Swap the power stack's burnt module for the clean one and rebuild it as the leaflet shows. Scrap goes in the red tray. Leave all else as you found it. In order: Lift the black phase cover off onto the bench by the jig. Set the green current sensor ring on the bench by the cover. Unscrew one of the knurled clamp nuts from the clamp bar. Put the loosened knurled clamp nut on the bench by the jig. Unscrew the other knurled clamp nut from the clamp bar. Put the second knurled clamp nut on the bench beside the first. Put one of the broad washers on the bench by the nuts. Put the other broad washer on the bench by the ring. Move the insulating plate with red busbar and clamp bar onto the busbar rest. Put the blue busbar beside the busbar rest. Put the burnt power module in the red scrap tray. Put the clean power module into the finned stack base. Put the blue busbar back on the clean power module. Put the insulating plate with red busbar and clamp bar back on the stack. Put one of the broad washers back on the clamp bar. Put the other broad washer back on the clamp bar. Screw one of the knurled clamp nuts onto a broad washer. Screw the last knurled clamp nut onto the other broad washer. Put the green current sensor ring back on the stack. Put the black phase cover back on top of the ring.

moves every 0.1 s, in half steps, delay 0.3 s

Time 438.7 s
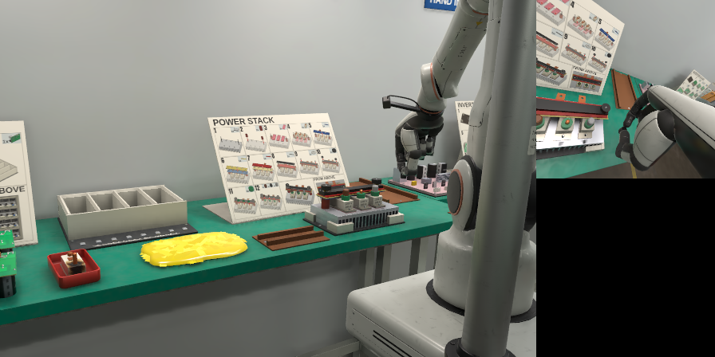C513 R592568559500600505507495600001t524550654i526580656m509564589r486561579l469560572e588460431

R453498489498524499500
R447498487500528500500
R446498489501530498500
R442504487500532500500
R434510486500536500500
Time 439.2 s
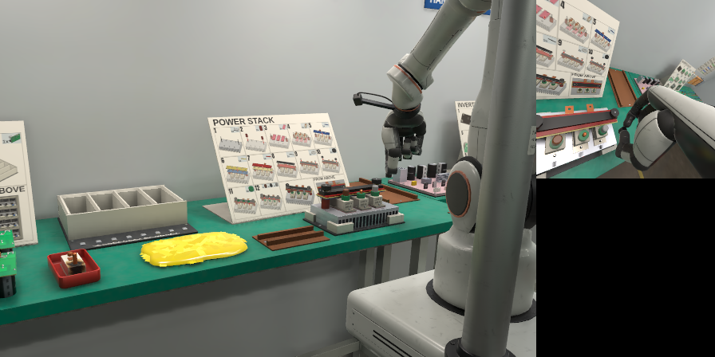C513 R581567556500600504528496596001t524550654i526580656m509564589r486561579l469560572e588460429

R445522486498530499500
R469534492498516499500
R491534496
hold
hold
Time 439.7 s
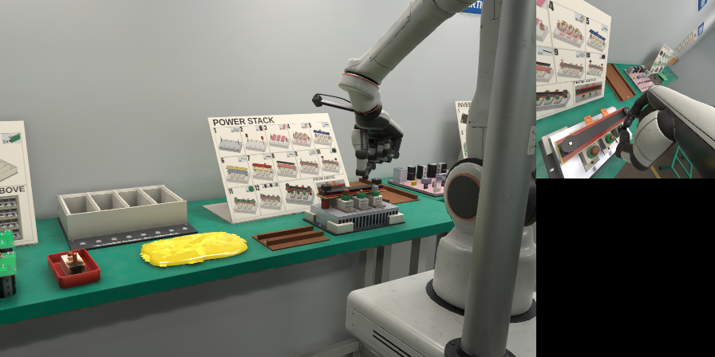C513 R565569553502600505555495583001t524550654i526580656m509564589r486561579l469560572e586460435

hold
R501500498
hold
hold
hold
